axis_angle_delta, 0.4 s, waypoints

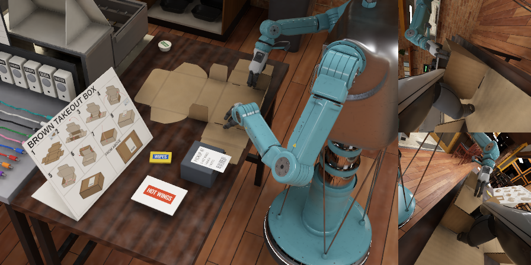R 414 -93 808, 9 0 -100, 0 100 0, 1, tips 13 38 124, 19 53 125, 6 55 126. L 408 156 800, 53 6 -85, -18 98 -4, 23, tips 14 -28 124, 22 -66 125, 4 -66 125. Base. Camera -118 1390 2078, 33 -63 -71, -88 -48 2

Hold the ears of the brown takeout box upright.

right position: 4.3 0.6 1.8; rotation: -0.05 0.28 0.96 8.7; gripper: 1.3; thumb: 0.1 -0.7 0.0; index: 0.0 0.9 0.0; middle: 0.0 0.7 -0.1
left position: 0.0 0.0 0.0; gripper: 3.8; thumb: 0.1 0.9 0.0; index: 0.0 -0.7 0.0; middle: 0.0 -0.7 0.0
base: -0.1 0.0 0.0
